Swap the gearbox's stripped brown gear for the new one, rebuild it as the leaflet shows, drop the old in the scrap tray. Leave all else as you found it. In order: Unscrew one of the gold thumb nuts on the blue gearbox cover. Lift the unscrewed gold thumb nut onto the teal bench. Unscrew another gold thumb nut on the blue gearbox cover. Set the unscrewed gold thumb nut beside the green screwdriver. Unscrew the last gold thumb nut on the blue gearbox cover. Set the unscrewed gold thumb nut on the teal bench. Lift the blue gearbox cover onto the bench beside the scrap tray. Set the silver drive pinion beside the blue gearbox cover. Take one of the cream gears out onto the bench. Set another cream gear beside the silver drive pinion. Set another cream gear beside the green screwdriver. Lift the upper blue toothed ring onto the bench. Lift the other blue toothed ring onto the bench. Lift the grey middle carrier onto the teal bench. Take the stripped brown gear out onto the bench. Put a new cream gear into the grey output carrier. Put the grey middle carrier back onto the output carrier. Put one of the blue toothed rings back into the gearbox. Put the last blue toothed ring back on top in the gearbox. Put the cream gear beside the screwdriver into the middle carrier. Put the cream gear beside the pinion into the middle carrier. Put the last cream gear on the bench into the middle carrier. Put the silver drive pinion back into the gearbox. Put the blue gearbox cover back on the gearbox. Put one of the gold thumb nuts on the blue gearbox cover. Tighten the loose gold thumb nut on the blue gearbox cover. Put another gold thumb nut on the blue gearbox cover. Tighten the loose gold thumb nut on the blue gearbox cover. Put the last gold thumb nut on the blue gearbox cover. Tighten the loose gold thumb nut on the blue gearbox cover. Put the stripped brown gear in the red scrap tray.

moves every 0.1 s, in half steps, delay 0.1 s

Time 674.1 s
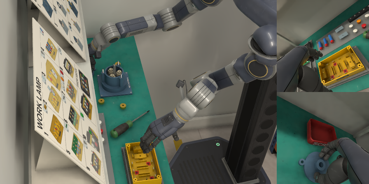C544 R452835626500600500402500519038t515520624i523573625m506573625r490540566l479539560e543793665 L526801501500600500596500527096t515512623i521394624m504394625r487393622l472396602e571795562

hold
Rt500504500i500496500m500496500
Rt500505500i500495500m500495500
Ri500495500
Rt500504500i500495500m500495500
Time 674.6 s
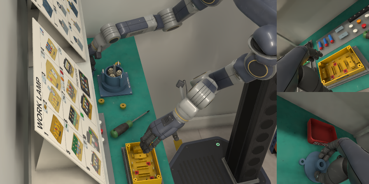C544 R452835626500600500402500519032t515523624i523570625m506570625r490540566l479539560e543794665 L526801501500600500596500527096t515512623i521394624m504394625r487393622l472396602e571795562

Rt500504500i500495500m500495500
Ri500495500m500495500
Rt500504500i500499500m500495500
Rt500503499i500497499m500499499
Rt501511497i499494498m500496498r500500498l500500498
